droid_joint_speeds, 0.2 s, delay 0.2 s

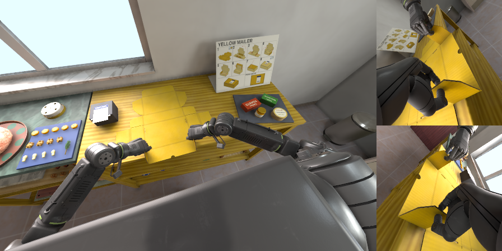R joints 8 52 -39 125 56 -50 -33, 374 -123 61, 21 5 -98, 24 96 10, 0, tips 14 31 90, 16 43 92, 5 38 53, -8 35 47, -19 35 43. L joints 4 42 -30 123 56 -59 -41, 379 112 61, 21 -6 -98, -20 97 -10, 0, tips 14 -31 90, 16 -43 92, 5 -38 52, -8 -35 47, -18 -35 43. Torso joints 796. Base. Head -17 58. Camera 118 -20 631, 51 -15 -85, -29 -96 0

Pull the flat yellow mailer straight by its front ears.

[0.00, 0.00, 0.00, 0.00, 0.00, 0.00, 0.00, 1.00, -0.011, -0.058, 0.025, -0.011, 0.055, 0.036, 0.000, 0.000, 0.000, 0.000, 0.000, 0.000, 0.000, 0.000, 0.000, 0.00, 0.00, 0.00, 0.00, 0.00, 0.00, 0.00, 1.00, -0.012, 0.060, 0.026, -0.010, -0.052, 0.033, 0.000, 0.000, 0.000, 0.000, 0.000, 0.000, 0.000, 0.000, 0.000, 0.000, 0.000, 0.000, 0.00, 0.00, 0.00]
